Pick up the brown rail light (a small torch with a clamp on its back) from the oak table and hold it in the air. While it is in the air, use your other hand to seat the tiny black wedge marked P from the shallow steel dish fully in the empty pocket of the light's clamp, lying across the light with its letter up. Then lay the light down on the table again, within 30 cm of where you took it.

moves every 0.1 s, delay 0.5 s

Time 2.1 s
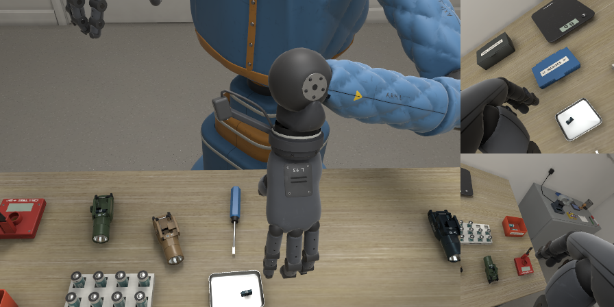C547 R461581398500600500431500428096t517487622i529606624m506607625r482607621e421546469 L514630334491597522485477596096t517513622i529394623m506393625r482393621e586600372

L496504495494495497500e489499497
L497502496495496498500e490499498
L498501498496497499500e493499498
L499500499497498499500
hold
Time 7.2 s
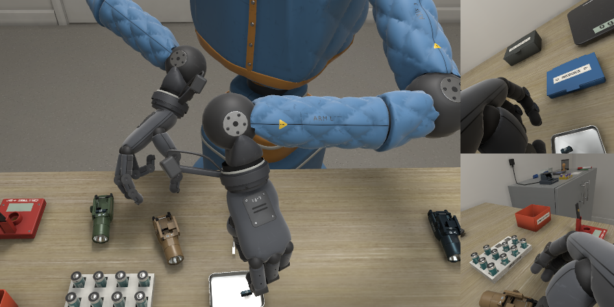C547 R469643363523573436406500465046t517516623i526578624m506578624r487540566e434596462 L508641326500600500457500590008t517472608i525438609m506456575r487460567e573599368

R500497502 Lt500499500i500499500m500499500r500501500
Lm500499500r500501500
R500497502 Lm500500501r500500501
hold
hold
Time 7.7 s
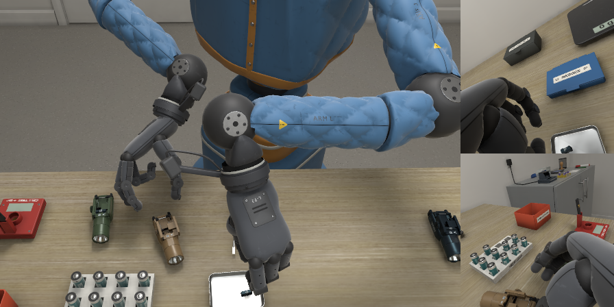C547 R469646362523571434406500467049t517514623i527580625m506579625r487540567e434596461 L508641326500600500457500590005t517470607i525440608m506456575r487459567e573599368

hold
R502505497
R505513492499499500500e514503494
R507517491e517504493
R504518493e516505494
R503516496e514505496
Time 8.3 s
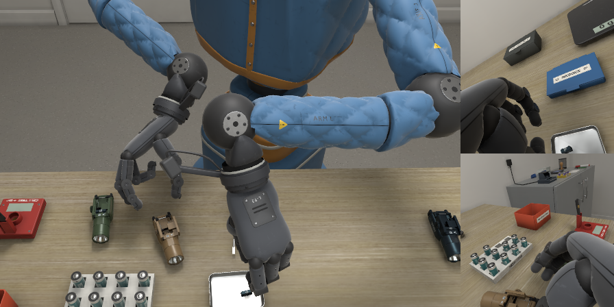C547 R469645362523571434406500467049t517514623i527580625m506579625r487540567e434596461 L508641326500600500457500590005t517469607i525439609m506456575r487460567e573599368

R502511498e511504497
R501505500
R500501501
hold
hold
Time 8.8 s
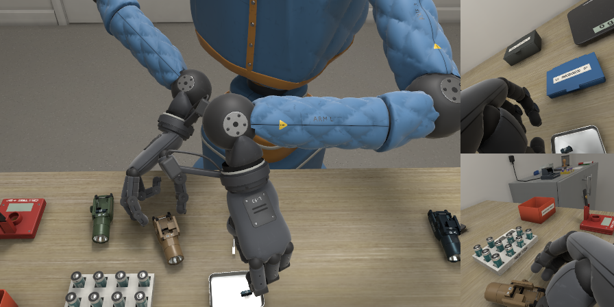C547 R471653358524571433406500466049t517514623i527580625m506579625r487540567e440598459 L508642325500600500457500590005t517469607i525438609m506456575r487460567e573599368

Rt500503500i500497500m500497500
Rt500505500i500495500m500495500
Rt500505500m500495500
Rt500504500i500495500m500495500
Rt500504500i500495500m500495500
Rt500504500i500495500m500495500
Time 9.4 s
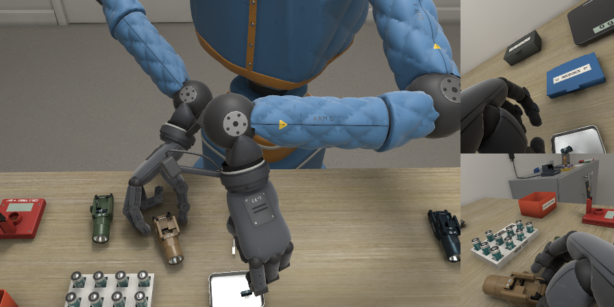C547 R471657357524571433406500466049t517514623i527579625m506579625r487540567e443599458 L508641326500600500457500590005t517469607i525438609m506456575r487460567e573599368

Rt500504500i500495500m500495500
Rt500499500i500495500m500501500
Rt500506499i500498499m500497499
Rt501519496i499493498m500492497r500500497
Rt503531491i499489497m500486495
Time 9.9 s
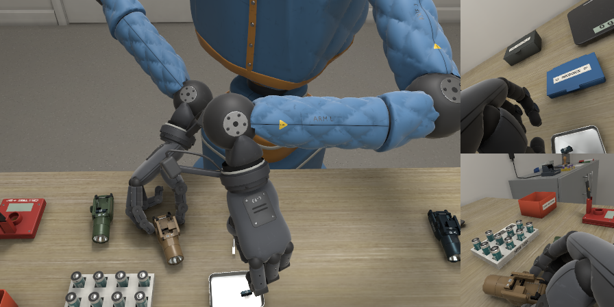C547 R472656357524571433406500466037t517520624i526573625m506573625r487540567e443599458 L508641326500600500457500590005t517469607i525438609m506456575r487460567e573599368

Rt503528491i499488497m500486495r500500497
Rt502520494i499491498m500489496r500500497
Rm500488496r500500497
Rr500500497
Rr500500497
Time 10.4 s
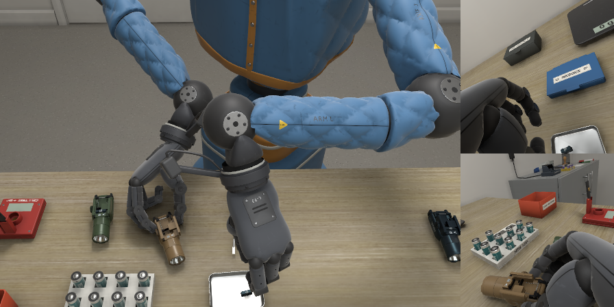C547 R472656357524571433406500466030t517522623i525568624m506570625r487540566e443599458 L508641326500600500457500590005t517469607i525438609m506456575r487460567e573599368

hold
R500496501r500501497
R500487502499502500500
R499476502497504500500
R494467502495505500500r500501499
R487464503493506500500e488483499
R475469504492508500500t502522493i499490497m500487495r500501499e484480501
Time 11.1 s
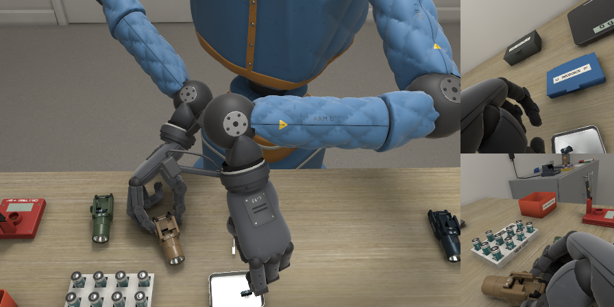C547 R472656357524570433406500466028t517524623i525568624m506570625r487540559e443599458 L508641326500600500457500590005t517469607i525438609m506456575r487460567e573599368

R467476505493508500500t502525492i499488497m500485495e483482503 L500501501
R467485505494506500500t503528491i499486496m500484494e484486504 L500511501
R474491504495504500500e489490503 L500522502
R486496503t503528490i499487496 L501527502
L501524502
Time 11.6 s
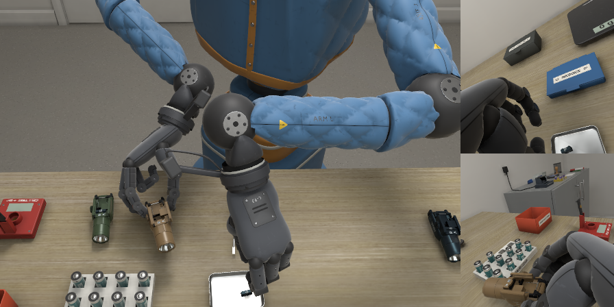C547 R468644357519566427404498473028t517524623i525568624m506570625r487542557e439593458 L508641326500600500457500590005t517469607i525438609m506456575r487460567e573599368

R500499502500501500500 L500514502
hold
hold
R500498501
hold
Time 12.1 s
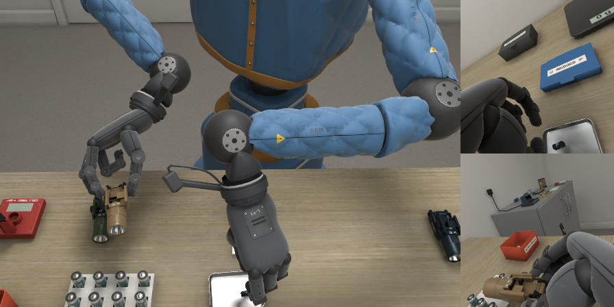C547 R454637358511558420402496483028t517524623i525567624m506570624r486542556e431586460 L508650326500600500457500590005t517469607i525438609m506456575r487460567e574602369

hold
L500505501
L500511501
L500512501
L500508501
L500506501
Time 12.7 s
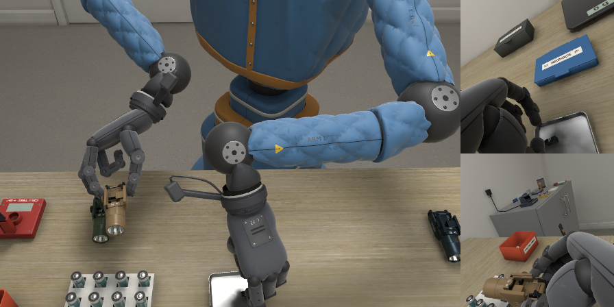C547 R454637358510559420401496484028t517525623i525568624m506570624r486542556e431586460 L508654326500600500457500590005t517469607i525438609m506456575r487460567e573604370

L500505501
L500503502
hold
L500499502500501500500
Li500500501
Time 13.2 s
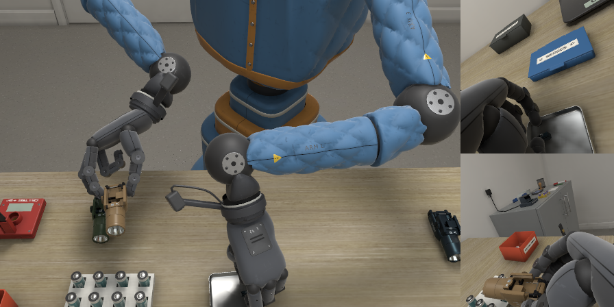C547 R454637358510559420401496484028t517525623i525568624m506570624r486542556e431586460 L508659326500600500457500590005t517469607i525438609m506456575r487460567e573606371

Lt500497500i500502501
Lt500495500i500504500
Li500505500
Li500505500
Lt500497500i500505500
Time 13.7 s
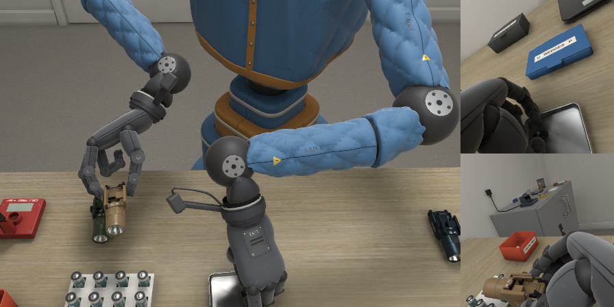C547 R454637358510559420401496484028t517525623i525568624m506570624r486542556e431586460 L508661326500600500457500591005t517469607i525439608m506456575r487460567e573606371

Li500505500
Lt500497500i500505500
Lt500496500
Lt500499499i500502499r500500499
Lt501496497i500504497m500500497r500500497
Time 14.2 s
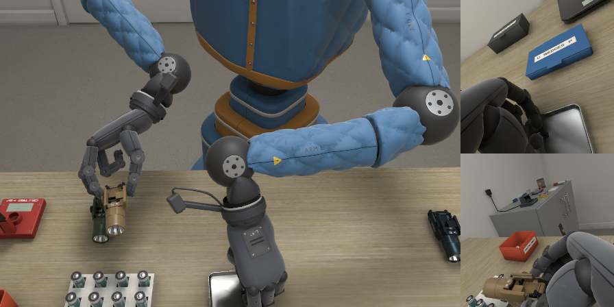C547 R454637358510559420401496484028t517525623i525568624m506570624r486542556e431586460 L508661326500600500458500591000t517464608i525444609m506456575r487460567e573606371

Lt501494496i499506495
Lm500500497r500500497
Lt501492496i499507496m500500497r500500497
Lm500500497r500500497
Lm500500497r500500497
hold
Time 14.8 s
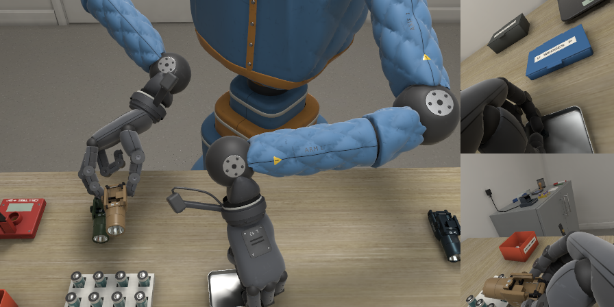C547 R454637358510559420401496484028t517525623i525568624m506570624r486542556e431586460 L508661326500600500458500591000t517463608i524447609m506456575r487460566e573606371

Lt502492496m500500497r500500497
L500498501
R500499502501498501500 L500489502
R499500502502497503500 L499477502m500500497r500499498
R499500502503497504500e499502501 L496462503e497487493
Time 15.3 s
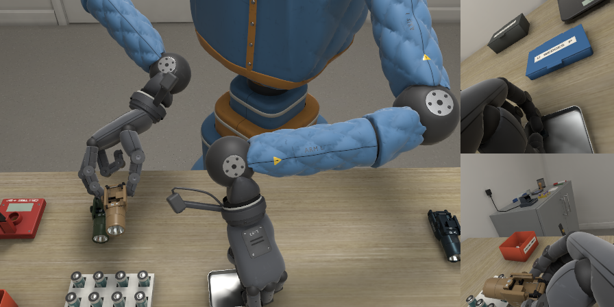C547 R454637358510559420401496484028t517525623i525568624m506570624r486542556e431586460 L508661326500600500458500591000t517463608i524447609m506456569r487460561e573606371

R500500501503497503500 L493453504e494484491
L490448506500500501500m500499498r500499499
L485449509
L476455513501500500500
R500498502 L466464518e465478490
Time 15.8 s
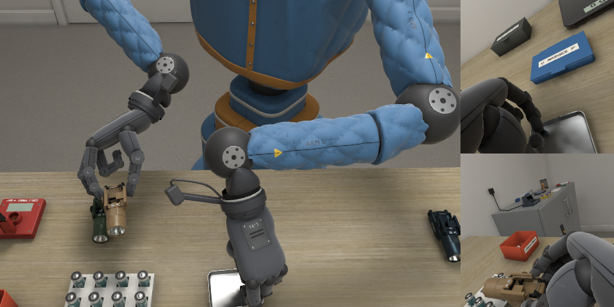C547 R454637358511561421402493481028t517525623i525568624m506570624r486542556e431586460 L507655326500600500458500591000t517463608i524447609m506456565r487459558e573605371

L458477522e462469490
L455486524500500500500e458471494
L453493525e455480500
L453495525e453485504
L453496526e453487508
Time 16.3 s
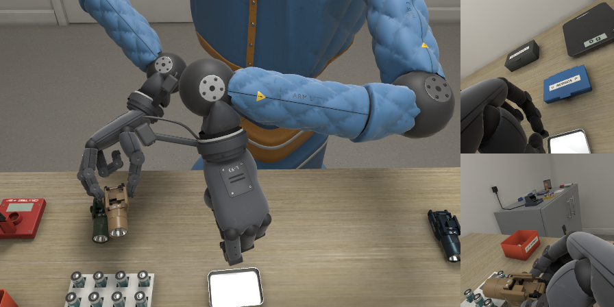C547 R454638358511563423403492479028t517525623i525568624m506570624r486542556e430586460 L498630331499600501458499591000t517463608i524447609m506455563r487458556e566598366

L454496525501501501500e455483510
L461495521e462481511
L472496516e471483510
L485497509e484490506
hold
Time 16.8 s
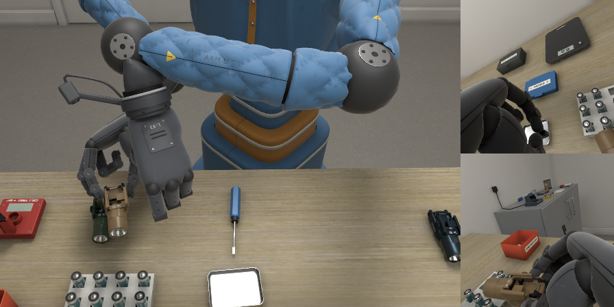C547 R454638358511563423403492479028t517525623i525568624m506570624r486542556e431586460 L473624343499600501458499591000t517463608i524447609m506455563r486458556e543584364

hold
hold
L499511502e495499502
L498523502501499499500e494502503
L499523502e495507503
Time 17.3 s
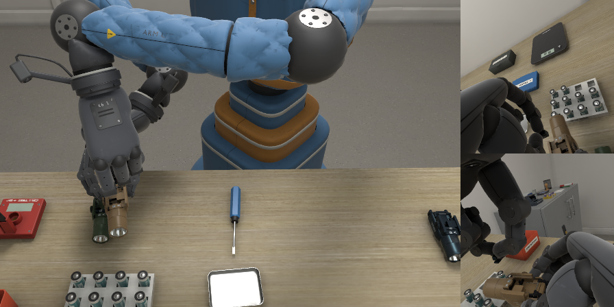C547 R454638359511563423403492479028t517525623i525568624m506570624r486542556e431586460 L457623351499600502458498591000t517463608i524447609m506455563r486458556e526576369

Rt502528491m500484493 L500517502501500500500
L500509502
L501504501
L501502501
hold
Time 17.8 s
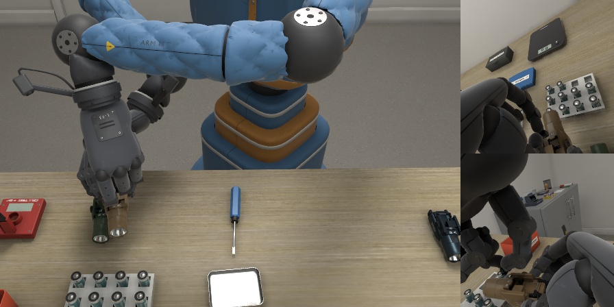C547 R454638358511563423403492479028t517525623i525568624m506570624r486542556e431586460 L457630351500600503458497591000t517463608i524447609m506455563r486458556e525576369

L500499501
hold
L500499500
hold
hold
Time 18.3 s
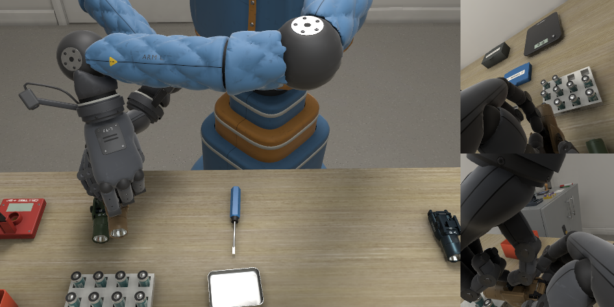C547 R454638358511563423403492479028t516524623i525567624m506570624r486542556e431586460 L457635351499600504458496591000t517463608i524447609m506455563r486458556e525579370

L501498502
L500498503
hold
L500499502
L500499501
hold
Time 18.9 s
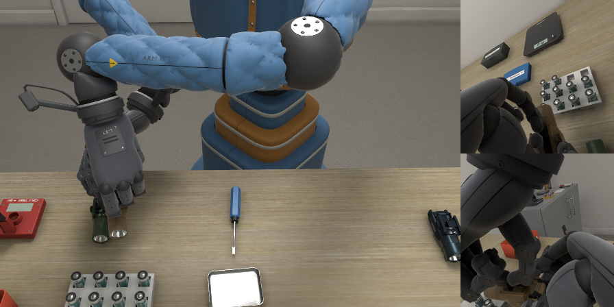C547 R454638358511563423403492479028t516524623i525567624m506570624r486542556e431586460 L457635351499600504458496591000t517463608i524447609m506455563r487458556e525579370

hold
hold
L499498501
L498499501
hold
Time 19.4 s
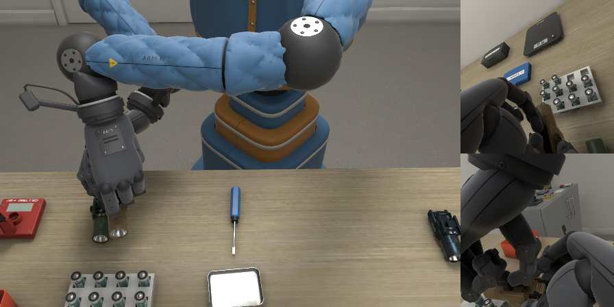C547 R454638358511563423403492479028t516524623i525567624m506570624r486542556e431586460 L457635351499600503458496591000t517463608i524447609m506455563r487458556e525579370

hold
L501499502
L501500501
L501500501
L502500501
Rt504529490m500485494
hold
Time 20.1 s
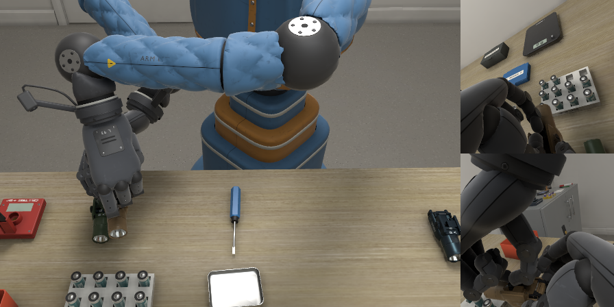C547 R453638358511563423403492479028t516524623i525567624m506570624r486542556e430586460 L456635351499600503458496591000t517463608i524447609m506455563r487458556e524579370

L500499502
hold
L500500501
L500499501
hold
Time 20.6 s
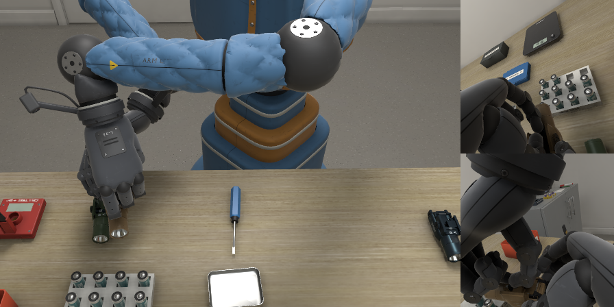C547 R454638358511563423403492479028t516524623i525567624m506570624r486542556e431586460 L457636351499600503458496591000t517463608i524447609m506455563r486458556e525580370

hold
hold
L500497502
hold
hold
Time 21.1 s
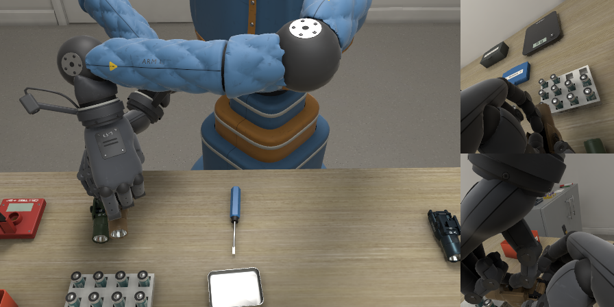C547 R454638358511563423403492479028t516524623i525567624m506570624r486542556e431586460 L457636351499600503458497591000t517463608i524447609m506455563r486458556e525580370

hold
Lt501496498i500503498
Lt501500500i500501500
Lt500501500i500499500
Lt500502500i500498500
Lt499503500i500497500
Lt500505500i501493500m500501504r500501504
Lt500503500m500502507r500501505
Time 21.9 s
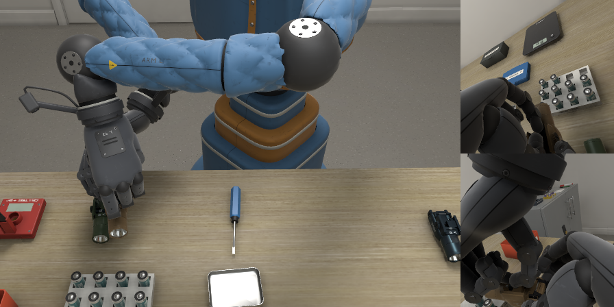C547 R454638358511563423403492479028t517524623i525567624m506570624r486542556e430586460 L457636351499600503458496591000t517463608i524447609m506455563r486458556e525580370

Li500496500m500501508r500500506
Lm500500507r500501506
Lm500500505r500501505
hold
Lm500500502r500500502
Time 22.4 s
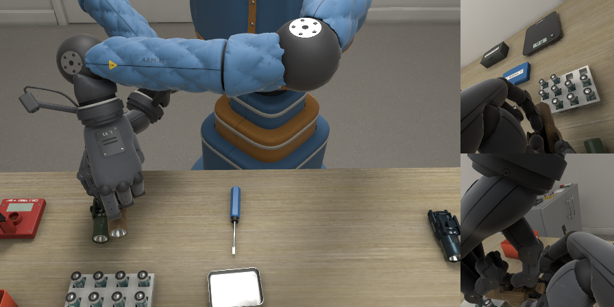C547 R454638358511563423403492479028t517524623i525567624m506570624r486542556e430586460 L457636351499600503458496591000t517466608i525444609m506455564r487458557e525580370

hold
hold
hold
hold
L501495501
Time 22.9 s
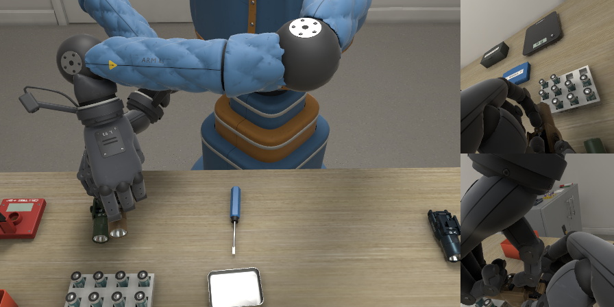C547 R454638358511563423403492479028t517524623i525567624m506570624r486542556e431586460 L457636351499600503458496591003t517468608i525440609m506457574r487460566e525580370

L501489501
L501482501
L503476500e500485498
L504474499e501479498
L504474499e500477499
L503481500e500483500
L502491501e499492500
hold
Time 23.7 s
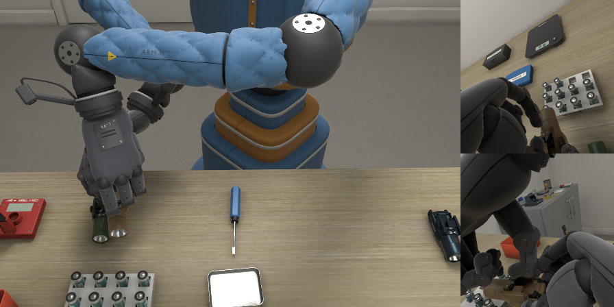C547 R454638358511563423403492479028t517524623i525567624m506570624r486542556e431586460 L457632351499600503458496591003t517468608i525440609m506456575r487460567e525578369

hold
hold
R512499501500497500500 L507496493
R523501500501494500500 L514495483
R534506498502492500500 L522494474
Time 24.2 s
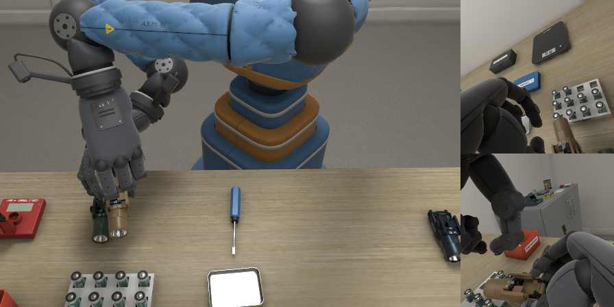C547 R454638358511563423403492479028t517524623i525567624m506570624r486542556e431586460 L458622350499600503458496591003t517468608i525440609m506456575r487460567e527568368

R536511497503491500500 L526494469
R530517499502493500500 L528493467
R517521500e517510496 L528492466e523495494
R507525501e516508496 L527492466e521495495
R502523501e513506497 L527493468e519497496
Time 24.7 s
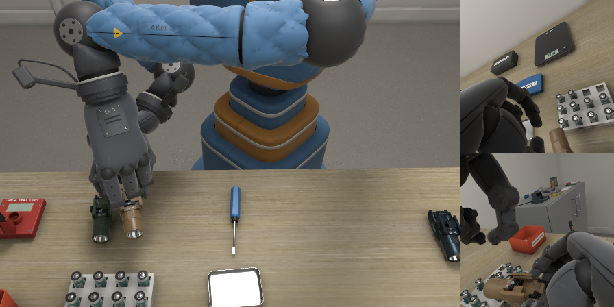C547 R460639358516563424404492473028t517524623i525567624m506570624r486542556e432586459 L462621344499600503458497591003t517468608i525440609m506456575r487460567e530568367

R500518502e509506498 L522495474
R500511502e507504499 L516495481
R500508502e505504500 L508496491
R499506502e505503500
R500503502
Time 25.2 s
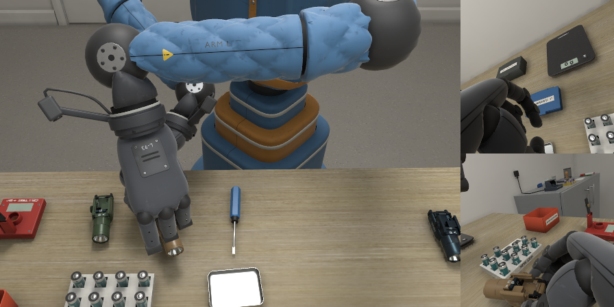C547 R472651357522565427406493466028t517524623i525567624m506570624r486542556e441590456 L477618326499600504458496591003t517468608i525440609m506456575r487460567e544566363

hold
hold
hold
Rt503522493i500491497m500489496
Rt501508498i500497499m500496499
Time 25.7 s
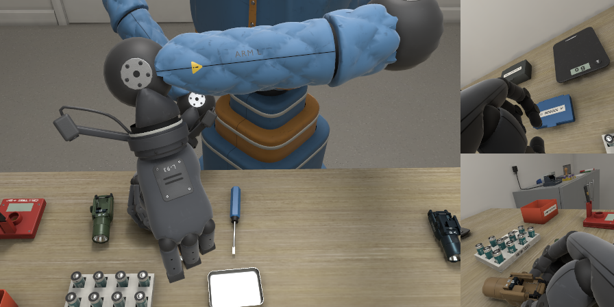C547 R472657357522565427406493466028t517524623i525567624m506570624r486542556e445592455 L483617318499600504458496591003t517468608i525440609m506456575r487460567e549565362

Rt500499500i500501500m500501500
Rt500499500i500501500m500501500
Rt500498500i500502500m500502500
Rt500498500i500502500m500502500
Rt500494500i501506501m500505500r500499502
Rt500491500i501511501m500509500r500499505
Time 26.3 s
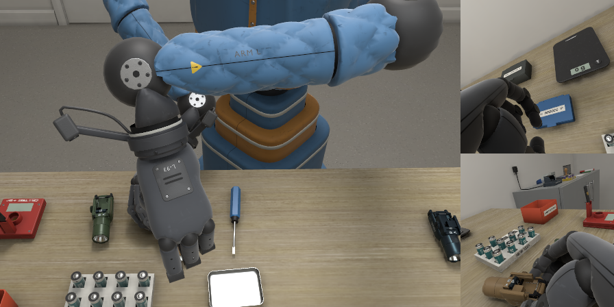C547 R472657357522565427406493466028t517524623i525568624m506570624r486542556e445592455 L483617318499600503458497591003t517468608i525440609m506456575r487460567e549565362

Rt500493500i501509500m500510500r500499505
Rt500497500i500505500r500499506
Rm500501500r500499505
Rm500497500r500499505
Ri500499500
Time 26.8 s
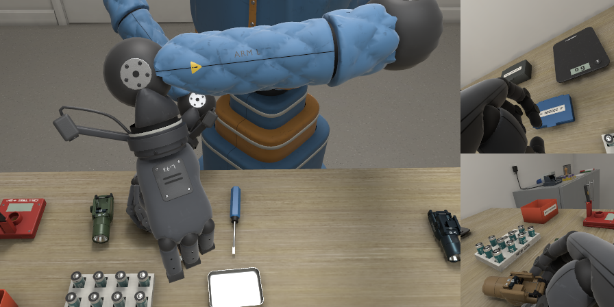C547 R472657357522565427406493466039t517519623i526573624m506574624r487542557e445593455 L483617318499600503458496591003t517468608i525440609m506456575r487460567e549565362

hold
hold
hold
R499497502
R498490504
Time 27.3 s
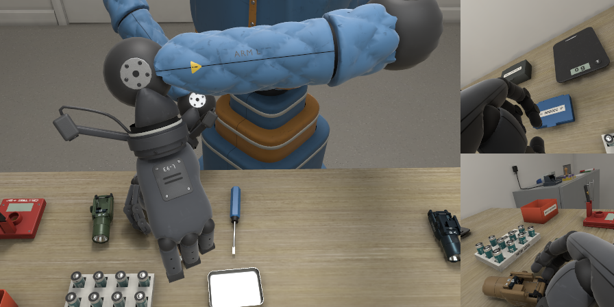C547 R472657357522565427406493466050t517514623i527580625m506581624r487540565e445593455 L483617318499600503458497591003t517468608i525440609m506456575r487460567e549565362

R498481507e486493503
R497476510e482493505
R496475512e480492506
R494471515e477489508
R493470519e474490511
R492471519e476491512
R494478517e481495510
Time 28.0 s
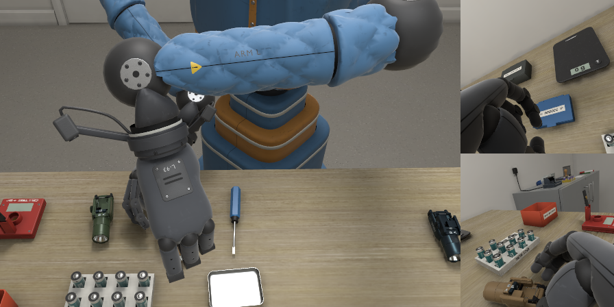C547 R471653358522565427406493466049t517514623i526579625m506579624r487540567e442590456 L483617318499600503458496591003t517468608i525440609m506456575r487460567e549565362

R497487510e490498506
hold
hold
L501499502
hold
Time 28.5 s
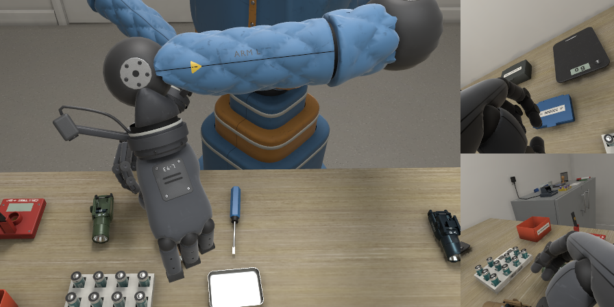C547 R468640366522565427406493466049t517514623i526579625m506579624r487540567e429585461 L483617318499600503458496591003t517468608i525440609m506456575r487460567e549565362

hold
hold
hold
hold
hold
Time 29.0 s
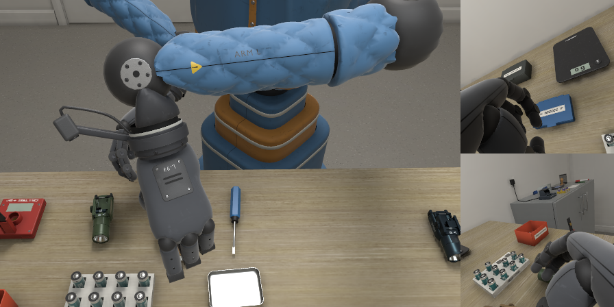C547 R467636369522565427406493466049t517514623i526579625m506579624r487540567e427584462 L483617318499600503458496591003t517468608i525440609m506456575r487460567e549565362

hold
hold
hold
hold
hold
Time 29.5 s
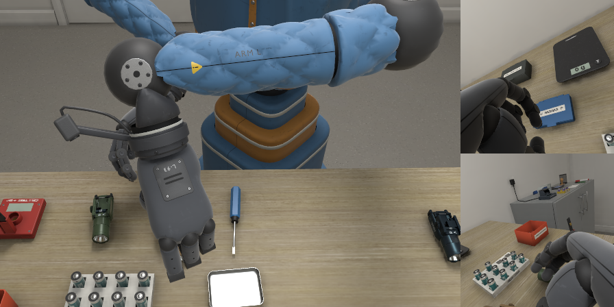C547 R467636369522565427406493466049t517514623i526579625m506579624r487540567e427584462 L483617318499600503458497591003t517468608i525440609m506456575r487460567e549565362

done
